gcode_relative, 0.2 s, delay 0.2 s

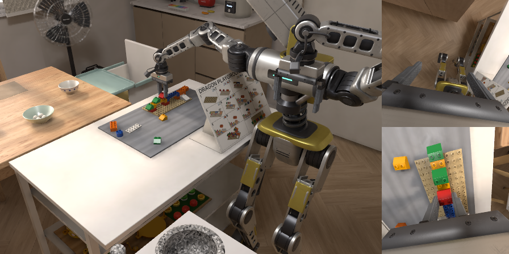R -2 -722 81, 0 0 -100, -1 -100 0, 30. L 308 147 446, 0 0 -100, 0 -100 0, 110. Base. Camera 1193 533 924, -64 -57 -52, -66 75 -1

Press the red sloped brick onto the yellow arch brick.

T1 G91 G1 X1.8 Y0.6 Z-0.2 A0.0 B0.0 C0.0 S0.0
